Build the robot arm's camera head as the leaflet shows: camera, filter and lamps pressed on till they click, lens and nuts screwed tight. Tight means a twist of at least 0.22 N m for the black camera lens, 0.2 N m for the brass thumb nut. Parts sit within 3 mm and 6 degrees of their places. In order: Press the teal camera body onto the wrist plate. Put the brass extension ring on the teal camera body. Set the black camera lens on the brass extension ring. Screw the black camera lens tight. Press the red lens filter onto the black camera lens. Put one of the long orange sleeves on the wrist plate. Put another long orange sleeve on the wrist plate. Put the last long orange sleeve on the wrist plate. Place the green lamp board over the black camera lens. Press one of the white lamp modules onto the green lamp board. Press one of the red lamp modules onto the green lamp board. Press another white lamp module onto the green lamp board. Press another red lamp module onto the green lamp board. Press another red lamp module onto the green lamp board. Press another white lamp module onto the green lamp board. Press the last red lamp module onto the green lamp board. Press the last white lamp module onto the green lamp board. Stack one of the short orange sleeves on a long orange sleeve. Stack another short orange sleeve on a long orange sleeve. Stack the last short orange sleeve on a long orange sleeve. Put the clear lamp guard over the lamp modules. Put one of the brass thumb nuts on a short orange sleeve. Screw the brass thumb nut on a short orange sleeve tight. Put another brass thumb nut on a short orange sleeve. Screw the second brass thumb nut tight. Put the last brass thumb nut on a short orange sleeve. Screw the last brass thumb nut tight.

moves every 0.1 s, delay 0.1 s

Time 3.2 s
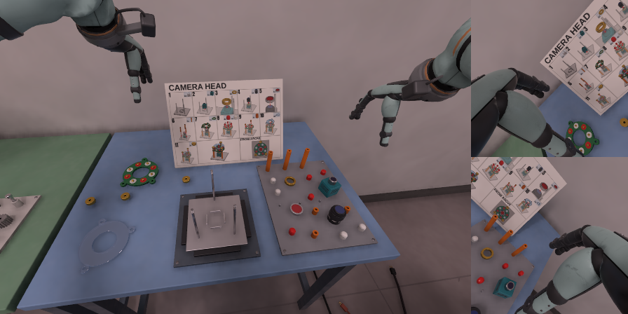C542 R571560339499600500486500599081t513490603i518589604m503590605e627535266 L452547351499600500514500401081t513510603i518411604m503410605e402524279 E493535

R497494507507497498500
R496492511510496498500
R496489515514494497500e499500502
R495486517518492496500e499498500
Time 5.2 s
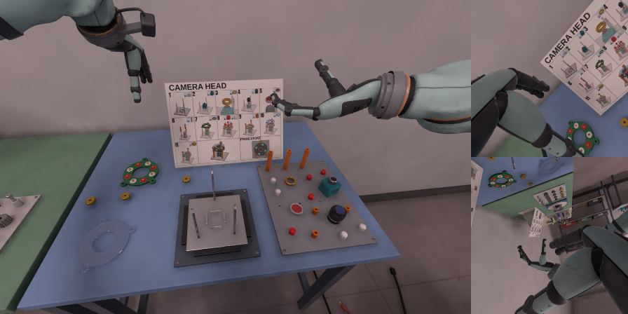C542 R527539334433478571432557454081t513490603i518589604m503590605e627536266 L452547351500600500514500401081t513510603i518411604m503410605e402524279 E493535

R493542476552467456500
R501544482550466457500
R508545488546466458500
R514542494541467459500
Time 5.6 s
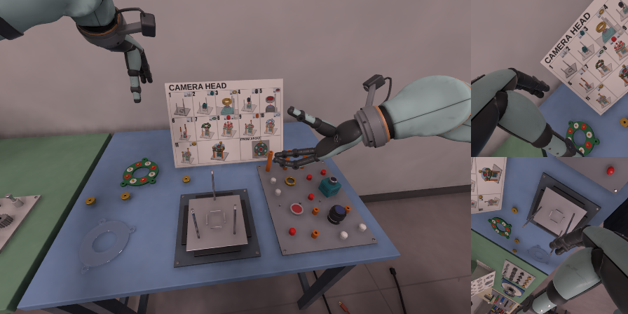C542 R524559322401499513500600505081t513490603i518589604m503590605e626538270 L452547351500600500514500401081t513510603i518411604m503410605e402523279 E493535

R520538500537468460500
R525533505533469461500
R527526509529472463500
R527519512525476465500
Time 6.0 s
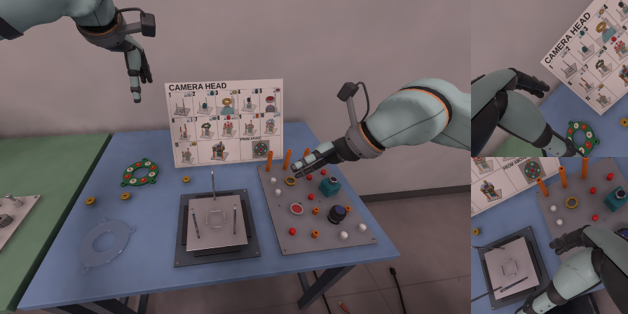C542 R535578323420557482534568565081t513490603i518589604m503590605e625538274 L452547351500600500514500401081t513510603i518411604m503410605e402523279 E493535

R527513514521479466500e495503511
R525508514518481469500e495503510
R523503513515484472500e494500509
R520499512512488475500e496500508
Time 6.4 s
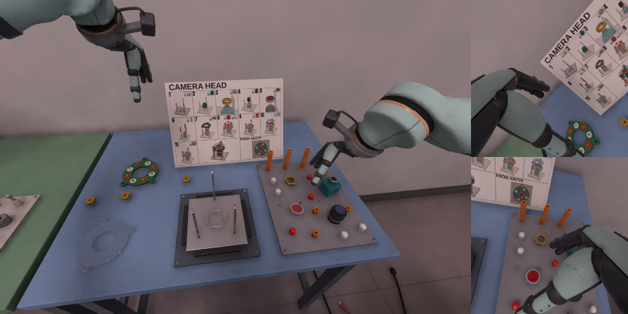C542 R548585329462592486532527591081t513490603i518589604m503590605e623538277 L452546351500600500514500401081t513510603i518411604m503410605e402523279 E493535

R517497510510490479500e496501507
R513497508508492483500e497502506
R510496506506494486500e498502505
R507496504504496490500
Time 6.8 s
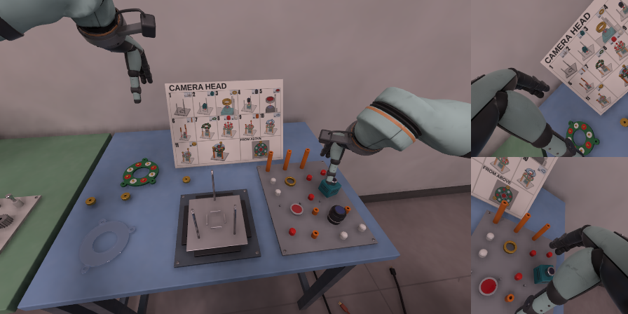C542 R556585335492600497523505597081t513490603i518589604m503590605e622538279 L452547351500600500514500401081t513510603i518411604m503410605e402524279 E493535

R504497502503498494500
hold
hold
hold
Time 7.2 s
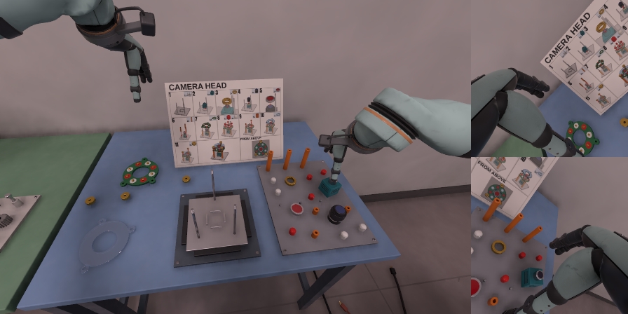C542 R558584336500600500521500598081t513490603i518589604m503590605e621538279 L452546351500600500514500401081t513510603i518411604m503410605e402523279 E493535

hold
R499498499
R499497498
hold
R499498498
hold
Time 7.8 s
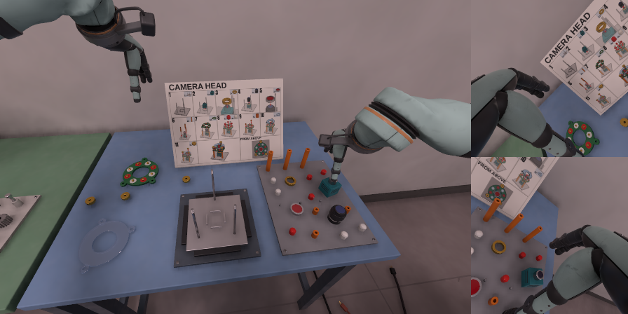C542 R558583336500600500521500598081t513490603i518589604m503590605e621538279 L452546351500600500514500401081t513510603i518411604m503410605e402523279 E493535

hold
E502504
E512520
E524540
E531551
E525543
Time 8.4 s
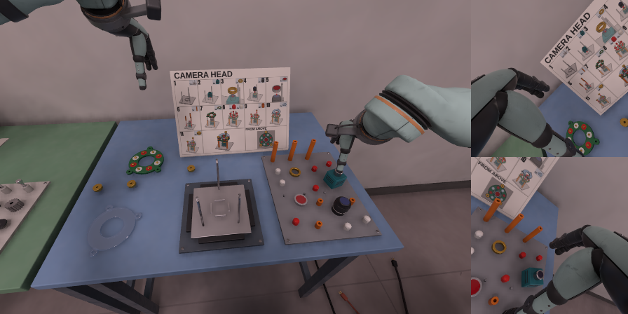C546 R563582334500600500525500597081t513490603i518589604m503590605e623536275 L457545354500600500510500400081t513510603i518411604m503410605e404522284 E495539

hold
hold
hold
hold
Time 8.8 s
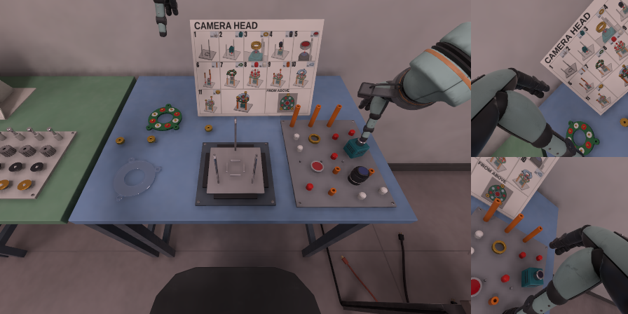C555 R572579329500600500533500594081t513490603i518589604m503590605e627534265 L468542358500600500501500400081t513510603i518411604m503410605e409519294 E500548

hold
hold
hold
hold
Ri501500500
Ri502500500m501500500
Rm502500500
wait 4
R501492500500501500500t500501500i500497501m500499500 L496493496500499500500
R503487502500504500500t500506501i500492501m500493500 L491491493500498500500
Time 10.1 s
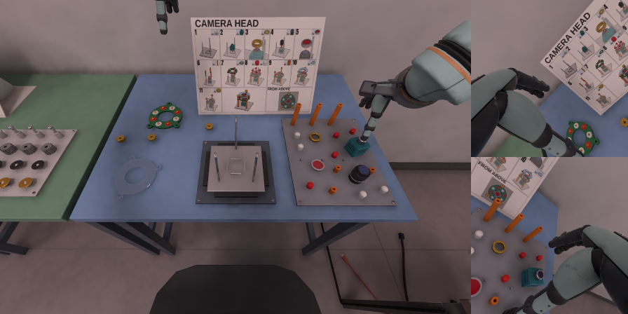C555 R572579329500600500534500594081t513490603i520589604m505590605e627533265 L468542358500600500501500400081t513510603i518411604m503410605e409519294 E500548

R508498505500510500500t500509501m500488500 L482505485500496500500
R512514509500515499500t500508501i500495500m500489500 L473522478500493500500
R514521512500518499500t500506500i500496500m500495500 L468530476500492500500
R515521512501519500500t500501500i500499500 L467531476500492500500
